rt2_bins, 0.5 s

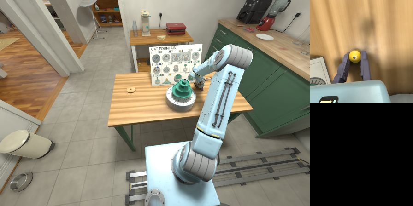R 573 -289 877, 0 -50 -86, -100 0 0, 26. Base. Camera 14 175 1491, 60 -7 -80, -12 -99 0

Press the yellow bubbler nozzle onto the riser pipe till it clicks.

0 128 128 134 128 128 128 196 128 128 128
